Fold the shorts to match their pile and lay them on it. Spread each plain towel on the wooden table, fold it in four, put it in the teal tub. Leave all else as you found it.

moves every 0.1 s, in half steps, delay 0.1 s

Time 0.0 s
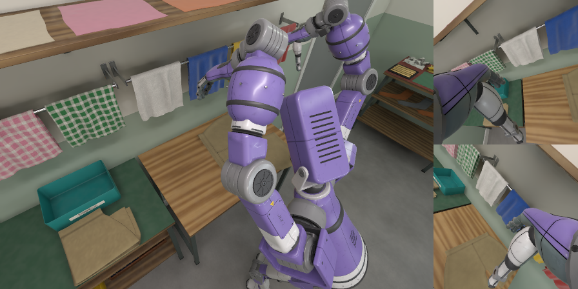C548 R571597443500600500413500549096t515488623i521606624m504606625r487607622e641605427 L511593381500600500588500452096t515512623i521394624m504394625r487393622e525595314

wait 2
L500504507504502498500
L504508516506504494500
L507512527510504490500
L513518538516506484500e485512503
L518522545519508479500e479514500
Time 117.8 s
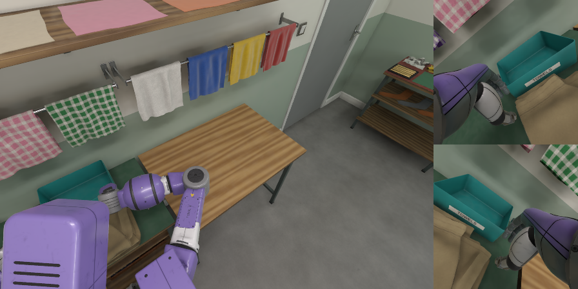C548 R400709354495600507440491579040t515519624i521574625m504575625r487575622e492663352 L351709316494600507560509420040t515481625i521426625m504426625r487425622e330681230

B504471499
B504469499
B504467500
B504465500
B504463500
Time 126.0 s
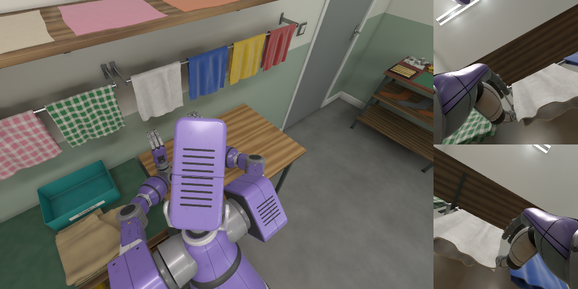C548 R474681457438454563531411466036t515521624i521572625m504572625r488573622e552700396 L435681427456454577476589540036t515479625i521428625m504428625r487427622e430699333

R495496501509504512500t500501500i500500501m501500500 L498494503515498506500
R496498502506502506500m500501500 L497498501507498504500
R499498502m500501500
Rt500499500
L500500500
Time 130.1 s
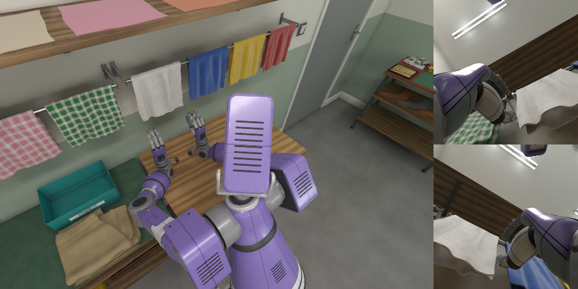C548 R473679457444443560539418458035t515522624i521572626m504572625r488572622e557707415 L434679427458443571470582549036t515478625i521428625m504428625r487427622e439697339

R476500481 L474500480 B500484501
R476500481 L476500481 B500484500
R476500481 L476500481 B500485499
R476500481 L476500481 B500485500
R478500483 L476500481 B500485500
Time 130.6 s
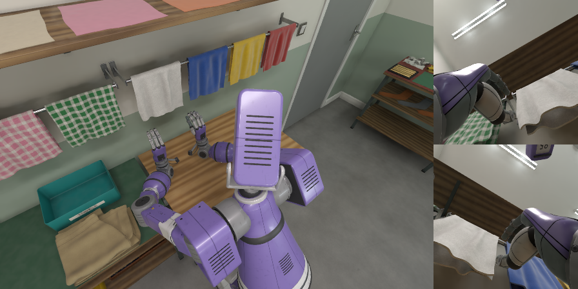C548 R473679457444443560539418458035t515522624i521572626m504572625r488572622e559708418 L434679428458443571470582549036t515478625i521428625m504428625r487427622e442696339

R478500483 L478500483 B500486500
R479500485 L480500484 B500487500
R478500483 L480500484 B500487500
R480500484 L480500484 B500487500
R484500488 L484500488 B500488500
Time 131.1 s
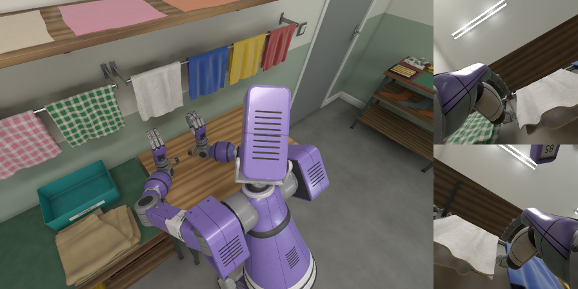C548 R473679457444443560539418458035t515522624i521572626m504572625r488572622e560709421 L434679427458443570470582549036t515478625i521428625m504428625r487427622e445696339

R482498487 L484500488 B500489500
R482500487 L482500487 B500489500
R485500487 L484500488 B500490500
R488500489 L487500490 B500491500
R487500490 L487500490 B500492500
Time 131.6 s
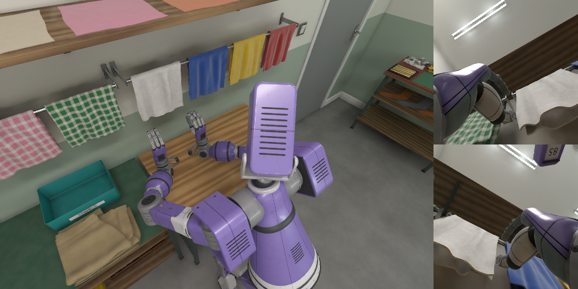C548 R474679457444443560539418458035t515522624i521572626m504572625r488572622e560709422 L435679428458443570470582549036t515478625i521428625m504428625r487427622e448695340

R488500493 L487500490 B500493500
R489500491 L489500491 B500494500
R492500493 L494500494 B501495500
R493500496 L494500494 B501496500
R495500497 L493502496 B500496500
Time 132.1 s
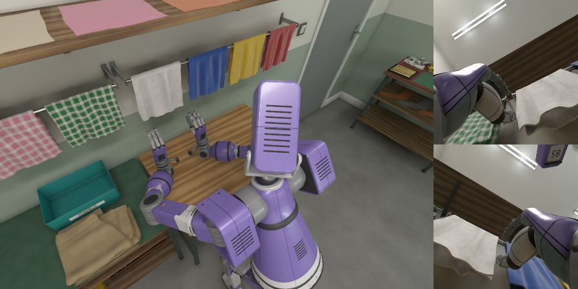C548 R474679457444443560539418458035t515522624i521572626m504572625r488572622e561709424 L435679428458443570470582549036t515478625i521428625m504428625r487427622e449695340

R496500495
L499500497 B500499500
R496502495 L496500495
R494502494 L494500494 B501499500
R499500490 L499500490 B503498500
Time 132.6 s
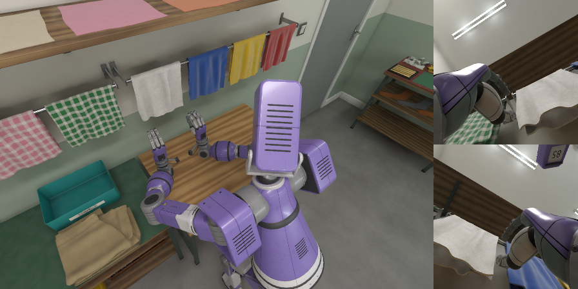C548 R473679457444443560539418458035t515522624i521572626m504572625r488572622e560709424 L434679427458443570470582549036t515478625i521428625m504428625r487427622e450695340

R504500486 L504500486 B506497500
R505502484 L503500483 B508496500
R503500479 L503502479 B510495500
R503500474 L505502475e489492480 B512494500
R504500472 L504500472 B513494500
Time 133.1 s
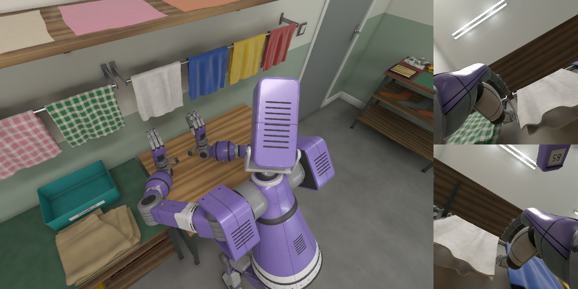C548 R473679456444443560539418458035t515522624i521572626m504572625r488572622e562710427 L434679427458443570470582549036t515478625i521428625m504428625r487427622e447694340

R506500473 L504498472 B513493500
R506500473 L504500472 B513493500
R507500472 L506500473 B513494500
R503500474 L505500475 B512495500
R502500476 L502500476 B510495500
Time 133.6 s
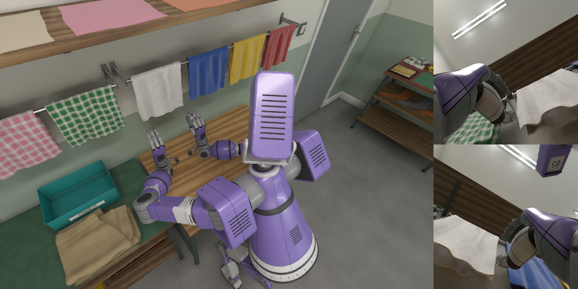C548 R473679457444443560539418458035t515522624i521572626m504572625r488572622e563713434 L434679427458443570470582549036t515478625i521428625m504428625r487427622e443693341

R502500480 L504500481 B508496500
R504500486 L504500486 B506497500
R503498490 L501500491 B504498500
R500500496 L500500496
hold
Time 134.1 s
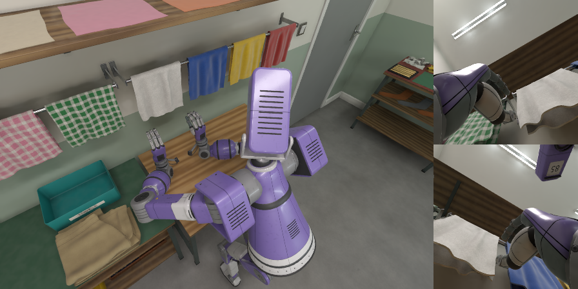C548 R473679457444443560539418458035t515522624i521572626m504572625r488572622e564714438 L434679427458443570470582549036t515478625i521428625m504428625r487427622e441692341

hold
hold
hold
R495500501501498498500 L497500505
R488498505505494496500 L495498509
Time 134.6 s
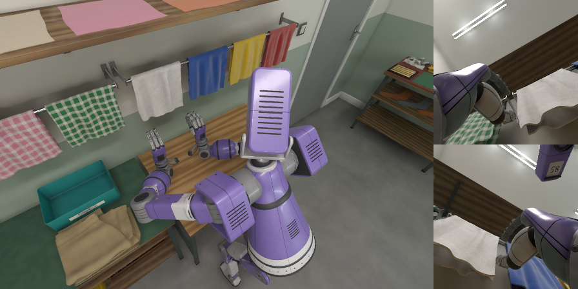C548 R473679456444443560539418458035t515522624i521572626m504572625r488572622e564714438 L434679427458443570470582549036t515478625i521428625m504428625r487427622e441692341

R480498507508490493500 L493498517502498501500
R474498508509488492500 L490498522
R470498508509488492500 L489496523502498501500
R467494509510486490500 L488496525502498501500
R464494509511484488500 L485496526502498501500
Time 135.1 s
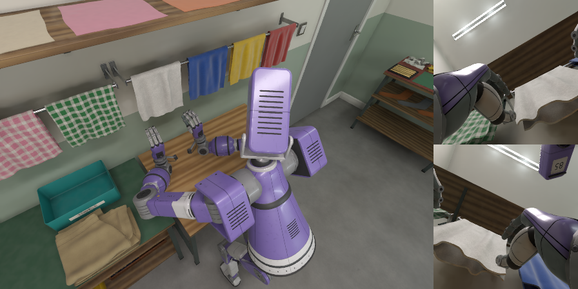C548 R467678458436442551538419455035t515522624i521572626m504572625r488572622e561710440 L432678432458441569469581550036t515478625i521428625m504428625r487427622e442693346

R467496513511486488500 L485496526502498501500
R468494516509488492500 L486494524
R468492516506492494500 L487494522501498498500
R469490514 L486492520
R474492513 L488490516
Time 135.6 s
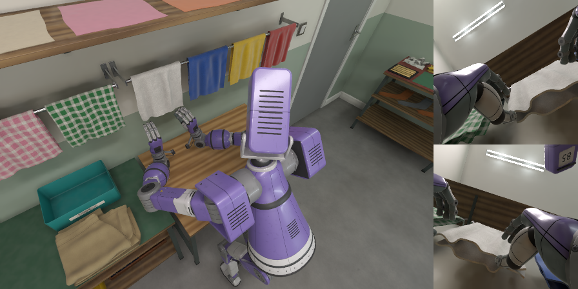C548 R457677461426444537536420452035t515522624i521572626m504572625r488572622e553703442 L428677438457440567468580551036t515478625i521428625m504428625r487427622e445694353

R481492510 L493492512
R486494508 L495494509
hold
L499500502
hold
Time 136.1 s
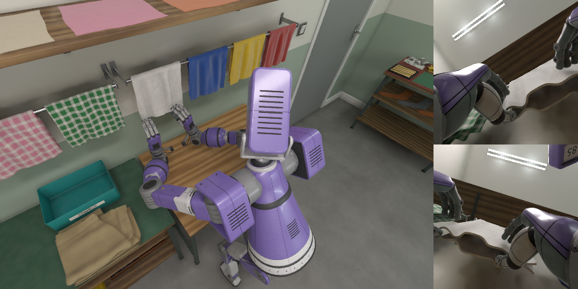C548 R452675463426444537536420452035t515522624i521572626m504572625r488572622e547700440 L426675441456440567468580551036t515478625i521428625m504428625r487427622e446693356

L500500500
R500498500 L500498500
R500490500 L500490500
R500482500 L501482503
R500480500 L501478503
R500478500502500501500 L499480502501500503500
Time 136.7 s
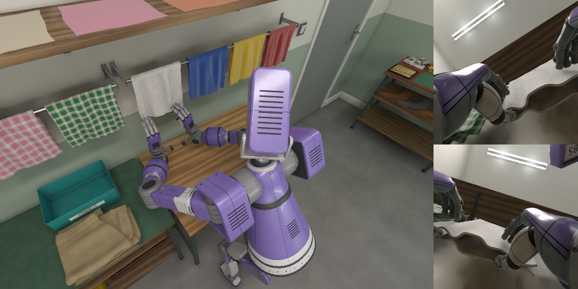C548 R452673463426444537536420452035t515522624i521572626m504572625r488572622e548699441 L426673442456440567468580551036t515478625i521428625m504428625r487427622e445692355

R499478502 L499478502
R499478502 L499478502
R500478500 L502478501
R500480500 L502480501
R500488500 L500488500
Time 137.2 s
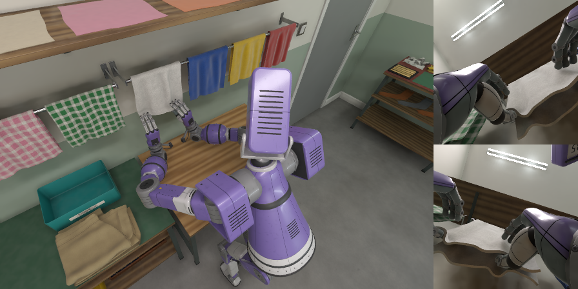C548 R452667464426444537536420452035t515522624i521572626m504572625r488572622e549698443 L426667442457439567467580551036t515478625i521428625m504428625r487427622e444690355

L500496500500498500500
R500500500
hold
hold
R505500503 L499502502t500497500i500503500m500503500r500503500
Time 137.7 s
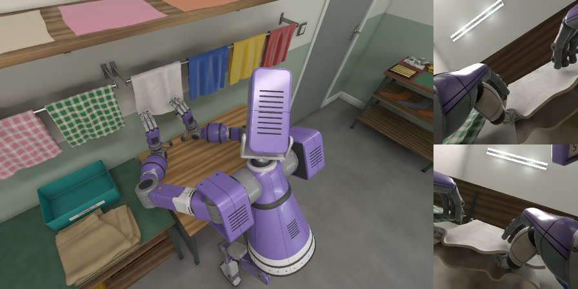C548 R452665464426444537536420452035t515522624i521572626m504572625r488572622e549697444 L426666442457440567467580550036t515478625i521428625m504428625r487427622e443689354

R510500506 L499504502t500493498i500504499m500502499r500506500
R514500508 L499504502t500498500i500502500m500502500r500502500
R514500508 L499504502t500497500i500504500m500505500r500505500
R514500508 L499504502
R514500508 L501504503t500497500i500505500m500505500r500506500
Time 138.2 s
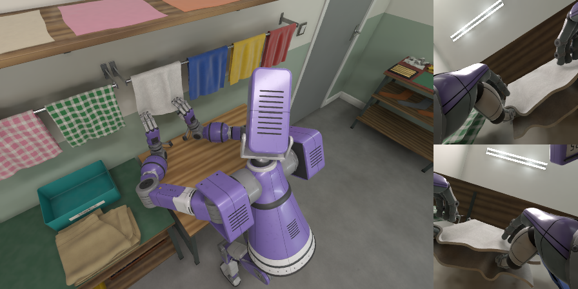C548 R455665465426444537536420452035t515522624i521572626m504572625r488572622e552697446 L426666443457439567467580551028t515474624i521432625m504431625r487432622e444689355

R513498505 L501504503t500496500i500504500m500504500
R512498507 L502504501500502500500i500505500m500505500r500504500
R514500508 L500504500t500496500i500505500m500504500
R514500508 L499504502t499496500i500505500m500505500r500504500
R514500508 L499504502t499496500i500504500m500504500
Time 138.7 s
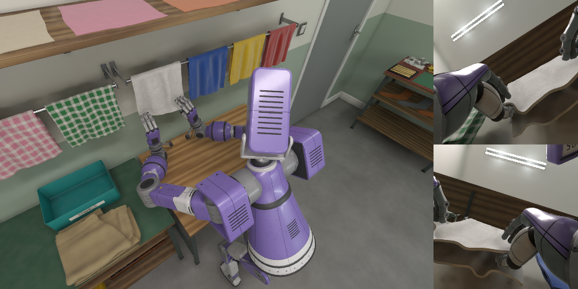C548 R459665467426444537536420452035t515522624i521572626m504572625r488572622e556698448 L426667443457439567467580551015t516469624i521439625m504439625r487439622e444690355

R514498508 L499504502t500496500i500505500m500505500r500505500
R513498505 L499504502t500496500i500505500m500505500r500506500
R510500506 L501504503t500496500i500505500m500505500r500506500
R507500504 Lt500496500i500506500m500505500r500506500
Lt500496500i500506499m500505500r500506500
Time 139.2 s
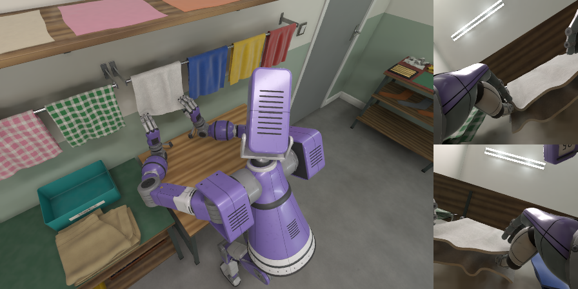C548 R462665469426444537536420452035t515522624i521572626m504572625r488572622e560698449 L426668444457439567467580551002t515463624i521446626m504447625r487447622e445690356

Lt500494500i500506499m500506500
R500500500 Lt500493499
Lt501484495i499510496m501506497
Lt503469487i497517492m501510494
Lt505457476i496524487m502514491
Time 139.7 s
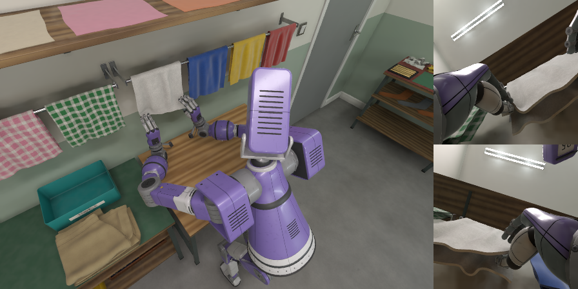C548 R462665469426444537536420452035t515522624i521572626m504572625r488572622e560698449 L426669444457439567467580551000t515463626i522451625m504451627r487453622e445690356

hold
Lm503512493
Lt506462478
hold
L500500500
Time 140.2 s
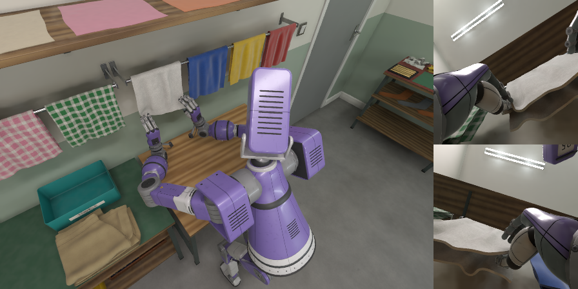C548 R462665469426444537536420452035t515522624i521572626m504572625r488572622e560698449 L426669444457440567467580551000t514458624i522451625m503453625r487453622e445690356

hold
hold
hold
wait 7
R498496503
R495492509
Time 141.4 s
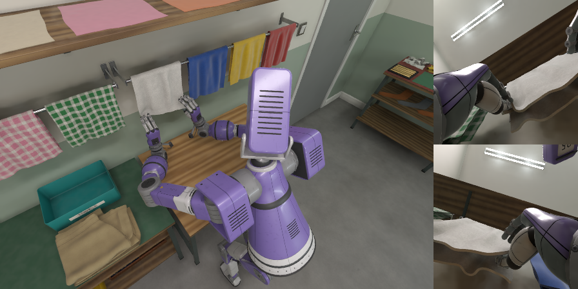C548 R462665469426444537536420452035t515522624i521572626m504572625r488572622e560698449 L426669444457439567467580551000t514458624i522451625m503453625r487453622e445690356

R492492509498500499500
R492492509
R494492510
R495492509
hold
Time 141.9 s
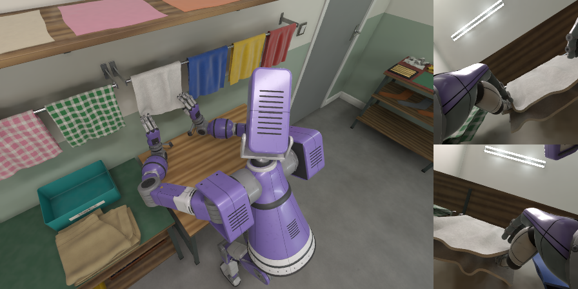C548 R461663472425444537536420452035t515522624i521572626m504572625r488572622e558696449 L426669444457439567467580551000t514458624i522451625m503453625r487453622e445690356

R499498502
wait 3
R500502500t500504500i500495499m500499500r500495500
R499504502t501516496i499489497m500495498r500493500
R499506502500498500500t503529491i499482495m500491498
R500504500t504534485i499480493m500489496r500496500
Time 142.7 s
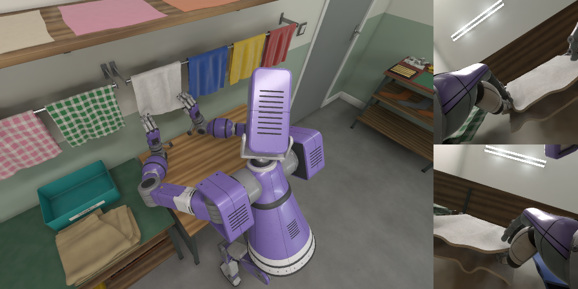C548 R460663472425445537536420452019t516532622i521564624m504569624r488567622e557696449 L426669444457439567467580551000t514458624i522451625m503453625r487453622e445690356

R500504500t503524489i500485495m500491497r500497500
R500506500i500486495m500493498r500496500
R499506502t502518491i500485495m500493499r500496500
R499504502t502519490i499483494m500492498r500496500
R500504500t502521490m501492498r500496500
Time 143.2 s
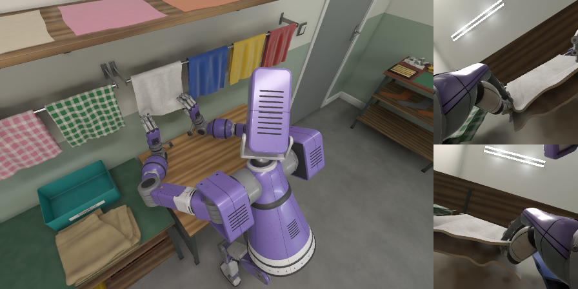C548 R460664473425444536536420452000t517545619i521558623m504561623r488561622e557696449 L426669444457439567467580551000t514458624i522451625m503453625r487453622e445690356

R500506500t502522489i499482493m501491497r500496500
R497506501t503523488i499481492m501490497r500497500
R497504501i498480492r500497500
R500504500t502524487m500489496
R502504501i500479491
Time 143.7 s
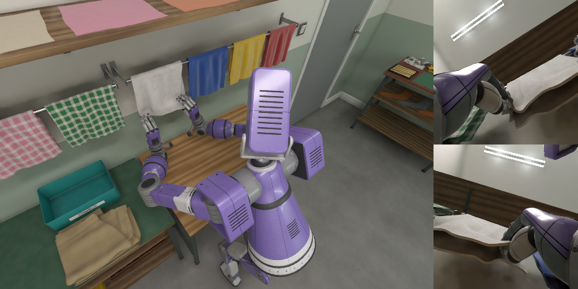C548 R460665473425444536536420452000t516544620i519558624m505560624r488556622e556696448 L426669444457439567467580551000t514458624i522451625m503453625r487453622e445690356

Rt504525487r500498500
Ri504479491
Rt505526486m500490495
Ri504478491
Rm501489496
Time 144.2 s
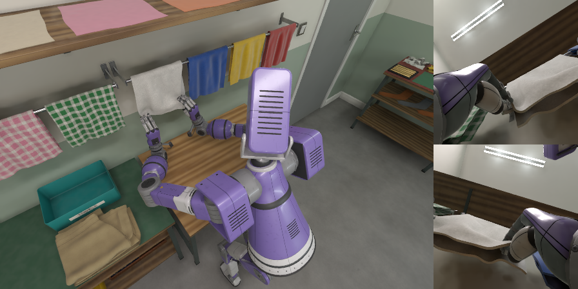C548 R460666473425444536536420452000t515545620i517558625m504559625r488554622e556696448 L426669444457439567467580551000t514458624i522451625m503453625r487453622e445690356

hold
Ri503477490m501489495r500499500
Rt504527485m500489495
hold
Rm500488495
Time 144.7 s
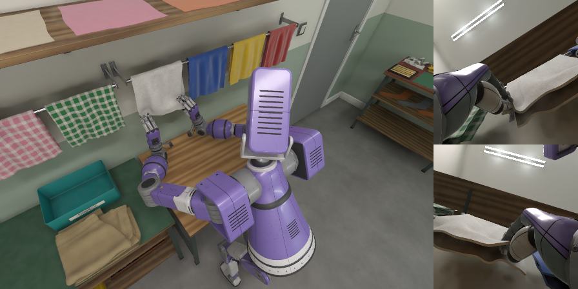C548 R460666473425444536536420452000t517544621i521558625m504559625r487553622e556696448 L426669444457439567467580551000t514458624i522451625m503453625r487453622e445690356

hold
Rt503528485i499477490r500499500 Lt506463479i496524487m503511494
R499502497 L501500498499500497500t504473487i497516492m502506496r500497500
R500502496i499476489 L503502495t502488496i499506498m501500499r500496500e496494495
R502500492t503529484m501487494r500499499 L502504492t501505500i499493500m500490500r500489501
R503500490502502501500 L503502490t500501500i498497500m501495500r500496500
R503502488r500499500 L505504491t501507500i498489500m502491500r500493499
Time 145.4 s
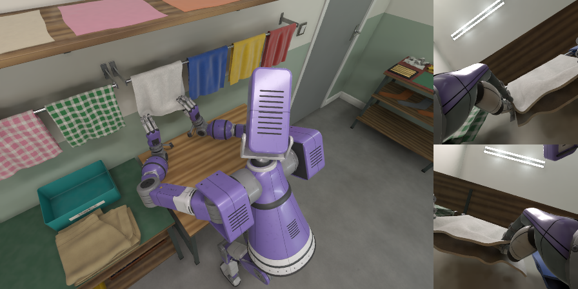C548 R460666472425444536536420452000t517544621i521558626m504559626r488551622e556697448 L426669442456440567468580550000t514460624i522446626m503447625r487445622e444690355

R503500488 L505506491t501504500i499496499m502495500r500498499
R503500490i499475489 L503508495t501509500i499492498m501491500r500493500
R503500490 L501508498t500503500i500499499m500498500r500497500
R502500492 L501510503t500507500i501494500m499495500r500493500
R501500494 L501512503t500504500i501497501
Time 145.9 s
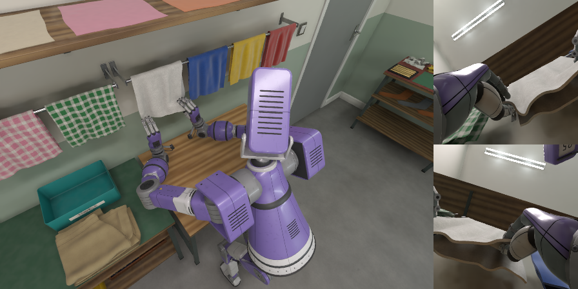C548 R461666469426444537536420451000t517544622i520558626m504559626r487551622e558698448 L427671441456440567468580550014t515468624i520438624m505438625r487439621e444690354

R501500494 L502514501t500509500i500492501m499492500r500491500
R501500494i500475488 L502514501t500503500i500497500m500497500r500497500
R503500495 L503512502t500506500i500493500m500494500r500493500
R503500495 L502512501t500502500i500498500m500498500r501498500
L502510501t500506500i500495500m500494500r501495500
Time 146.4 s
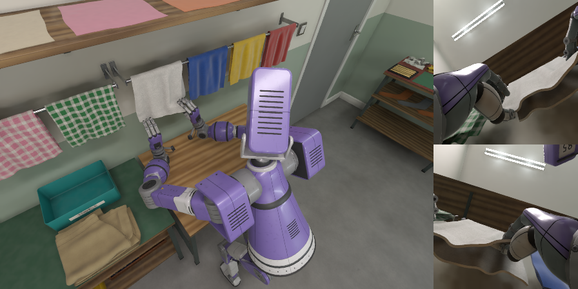C548 R462666467426444537536420451000t517544622i520557626m504559626r487551622e559698449 L428674442457440567468580551031t515476624i521430625m504430625r487429622e445692355

R501500498 L502506501t500504500m500496500r500497500
Li500497500
hold
hold
hold
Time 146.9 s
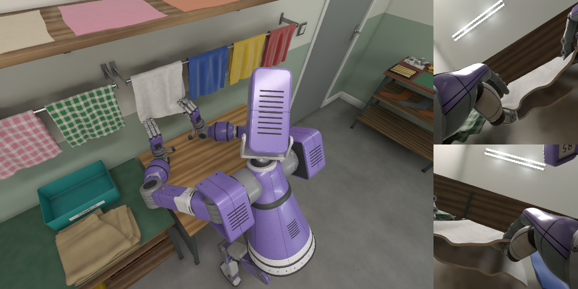C548 R462666467426444537536420451000t517544622i520557626m504559626r487551622e560699449 L428676442456440567468580551040t515480624i521426625m504425625r487426622e446693356

hold
hold
hold
L490496501
L480492502
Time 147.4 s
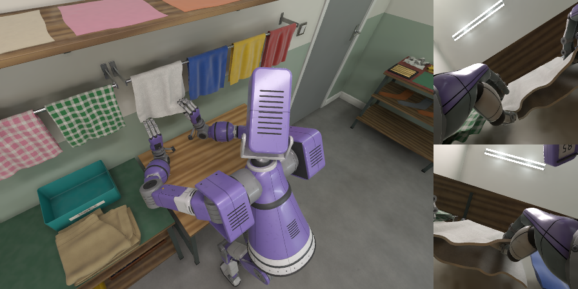C548 R462666467426444537536420451000t517544622i520557626m504559626r487551622e560699449 L428675442456440567468580551040t515480624i521426625m504425625r487426622e446693356

L481492505
L485492505m500501500
L490488506
L494484506t500499500m500499500r500501500
L497482505i500501500m500501500
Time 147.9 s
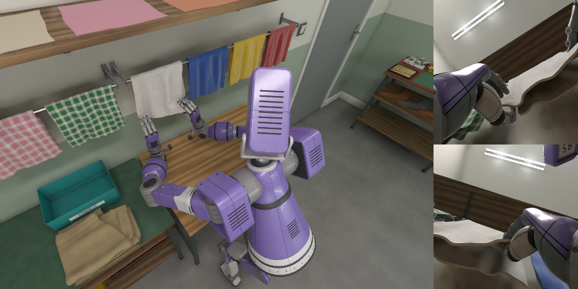C548 R462666467426444537536420451000t517544622i520557626m504559626r487551622e560699449 L423673443456440567468580551040t515481624i521426625m504426625r487426622e446692357

L498480503i500499500m501500500
L498478503t500495500i500502500m500502500
L498476503t500499500r500501500
L500476504t500495499i500503500
L500480504t500502500i500501500
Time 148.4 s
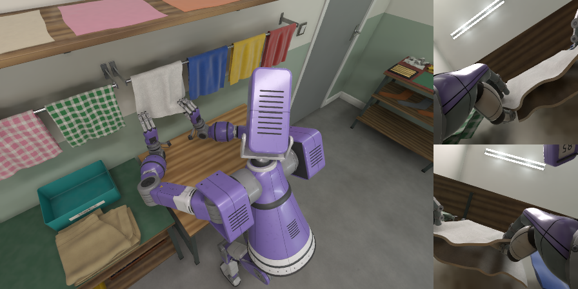C548 R462666467426444537536420451000t517544622i520557626m504559626r487551622e560699449 L423667444456440567468580550035t515477624i521428625m504427625r487427622e445689357

L499488502t500502500
Li500499500
hold
hold
hold
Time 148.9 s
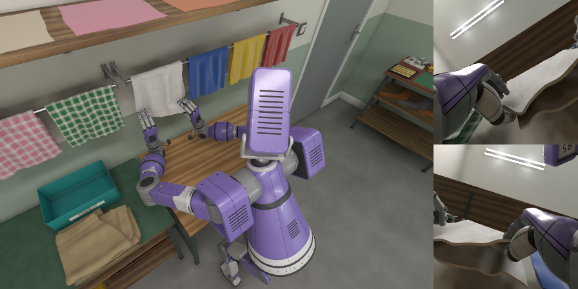C548 R462666467426444537536420451000t517544622i520557626m504559626r487551622e560699449 L423664445456440567468580551036t515479624i521428625m504428625r487427622e444688357

L500502500t500497500i500501500m500501500r500505500
L500504500t501487498i500507499m500503499
L502504501499498502500t500496500i500504500m500505500
L502504501t500498500i500504500r500504500
L502504501500500500500t500500501i500503501m500504501
L500506500t500496499i500503499m500501499r500504500
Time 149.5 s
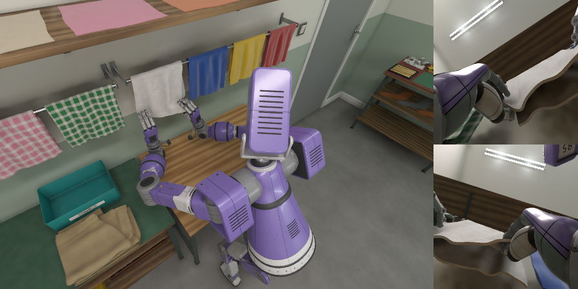C548 R462666467426444537536420451000t517544622i520557626m504559626r487551622e560699449 L423665445456440567467580550025t515472624i521433625m504432625r487434622e444688357

L500504500t502480494i499511497m500506498r500504500
L502504501t503467486i499518493m500510496r500504500
L503504499t504470486i499517494m500510497
L503504499t503478489i500515494m501507498r500502500
L500504500t503478489i500517494m501505499r500503500
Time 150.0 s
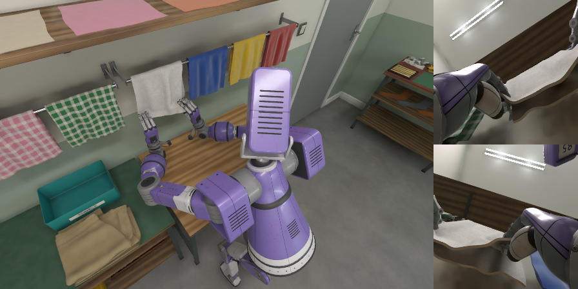C548 R462666467426444537536420451000t517544622i520557626m504559626r487551622e560699449 L423667445456440567467580550000t516456620i520441623m504443622r487439622e445689357

L500504500t503477488i500518493m500505499r500503500
L502504501t503477487i499520492m500506498r500504500
L502504501t503476487i498521492m500507498
Lr500503500
Lt502476487
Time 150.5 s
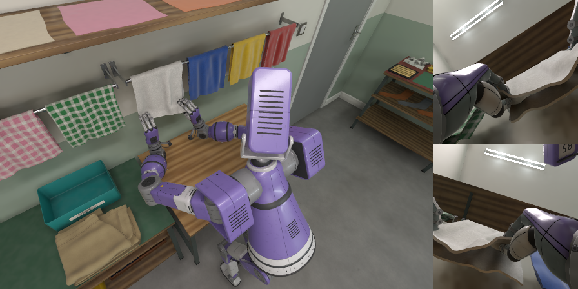C548 R462666467426444537536420451000t517544622i520557626m504559626r487551622e560699449 L424668445456440567467580550000t517454620i523441625m504445623r487444622e445690357

Lt503474486i497522491m500507498r500503500
hold
Lt503474485i496523490m501508497r500502500
Lt502475485i492521491r500502500
Li494522490m501508496
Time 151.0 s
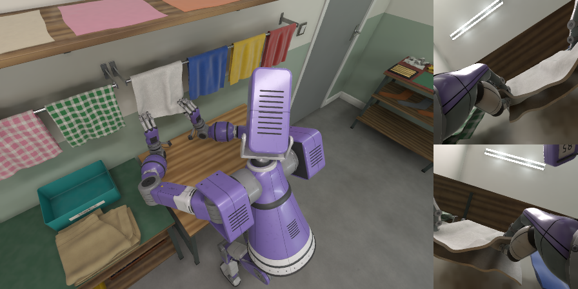C548 R462666467426444537536420451000t517544622i520557626m504559626r487551622e560699449 L424668445456440567467580550000t515452620i522442625m504446624r487447622e445690357

Li499524489
R498500499 Lt505475486
hold
Lm501509496
Lr500501500
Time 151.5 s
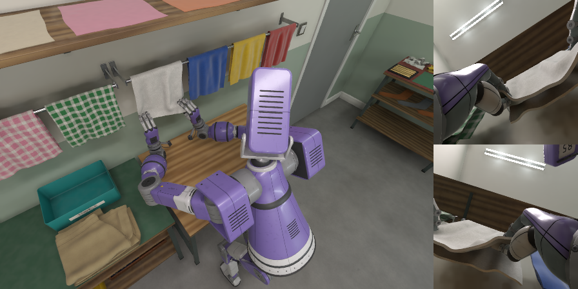C548 R462666467426444537536420451000t517544622i520557626m504559626r487551622e560699449 L424668445456440567467580550000t516451620i522441626m504445624r487448622e445690357

Lt504475485i497525489m500510495
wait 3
Lr500501500
hold
hold
R505496496497500498500 L504496493498500499500
R509490492494500494500 L508490486495500497500
